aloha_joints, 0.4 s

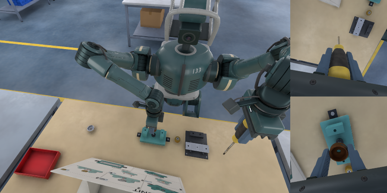R joints 131 30 -123 127 -65 64 -8, 330 -106 97, 1 -1 -100, -100 2 -1, 37. L joints 145 17 -127 60 -38 105 126, 479 159 380, -1 0 -100, -100 -5 1, 29. Torso joints 331. Base. Camera 758 -59 790, -66 -13 -74, -18 98 -1
[2.529, 0.294, -2.212, 1.051, -0.667, 1.832, 2.193, 0.26, 2.292, 0.527, -2.144, 2.215, -1.141, 1.114, -0.141, 0.34, 0.331, 0.000, 0.000, 0.000]

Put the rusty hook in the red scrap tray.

[2.528, 0.292, -2.212, 1.048, -0.667, 1.833, 2.192, 0.00, 2.332, 0.771, -2.208, 2.195, -1.227, 1.248, -0.012, 0.25, 0.331, 0.000, 0.000, 0.000]
